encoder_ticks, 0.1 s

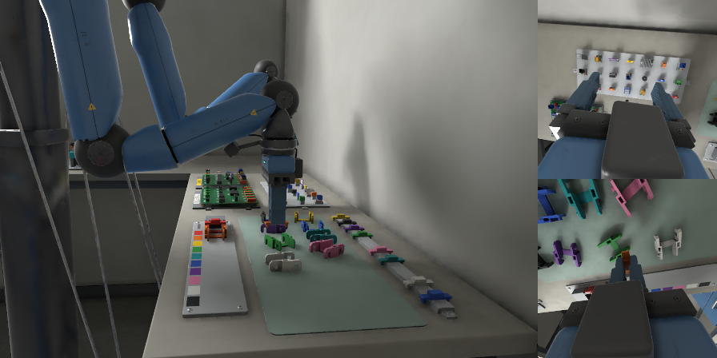R joints -11 0 114 0 -113 5, 417 -148 69, 1 0 -100, 11 -99 1, 12. L joints 23 8 122 0 -105 -23, 492 391 182, 39 16 -91, 3 -99 -16, 94. Torso joints 761. Base. Camera 368 -916 278, 4 98 -17, 100 -4 2
1917,2046,3341,2044,762,2108,12,2310,2138,3436,2048,852,1786,94,761,0,0,2048

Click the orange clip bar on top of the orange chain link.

1838,1974,3415,2048,755,2189,0,2310,2138,3436,2048,853,1786,94,761,0,0,2048
